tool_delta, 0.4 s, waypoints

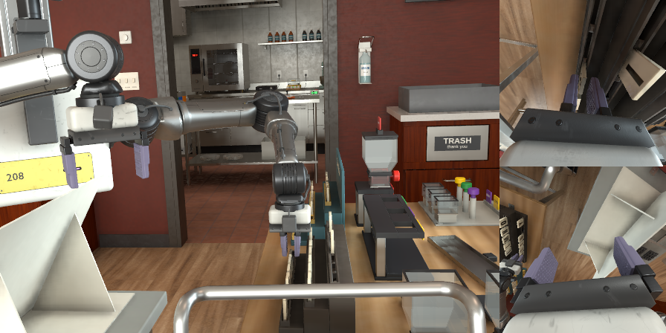R -223 151 760, 0 100 0, -89 0 -46, 94. L 78 434 1158, 0 100 0, 99 0 -12, 18. Base. Camera 508, -1 19 98, 100 5 0

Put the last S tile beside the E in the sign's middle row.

R500500500 L500500508500500500482 B500500500
